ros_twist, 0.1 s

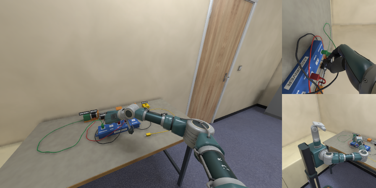R 705 17 94, 73 13 -67, -11 99 7, 3, tips 17 35 124, 15 61 126, 6 45 63, -10 43 56, -22 42 51. Base. Head -17 23. Camera 144 -30 520, 88 -27 -39, -29 -96 0

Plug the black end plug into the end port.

twist: {linear: {x: 0.010, y: 0.007, z: -0.016}, angular: {x: 0.00, y: 0.00, z: 0.00}}
gripper: {position: 0.000}
thumb: {thumb_x: 0.000, thumb_y: 0.000, thumb_z: 0.000}
index: {index_x: 0.000, index_y: 0.000, index_z: 0.000}
middle: {middle_x: 0.000, middle_y: 0.000, middle_z: 0.000}
ring: {ring_x: 0.000, ring_y: 0.000, ring_z: 0.000}
little: {little_x: 0.000, little_y: 0.000, little_z: 0.000}
cmd_vel: {linear: {x: 0.000, y: 0.000}, angular: {z: 0.00}}
head: {pan: 0.00, tilt: 0.00}
